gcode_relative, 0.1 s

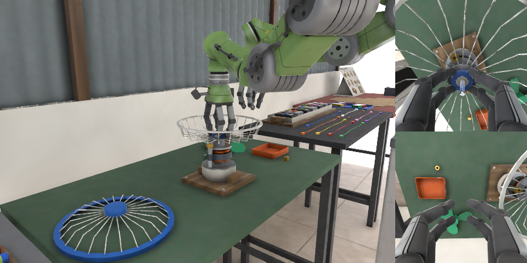R 429 -213 979, 1 0 -100, 0 100 0, 21, tips 18 -18 147, 18 19 147, -18 19 147, -18 -19 147. L 407 7 922, 0 0 -100, 92 -39 0, 21, tips 18 20 146, 18 -17 146, -18 -16 146, -18 21 146. Base. Camera -148 732 1143, 65 -73 -23, -75 -66 -1

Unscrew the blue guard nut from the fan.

T1 G91 G1 X-3.8 Y1.2 Z3.3 A0.0 B0.0 C0.0 S21.5
T2 G91 G1 X0.1 Y0.3 Z0.4 A0.0 B0.0 C11.7 S6.5
T2 M100 (thumb) -0.1 -1.2 -1.0
T2 M100 (index) 0.0 0.9 -0.9
T2 M100 (ring) 0.0 -2.1 -1.0
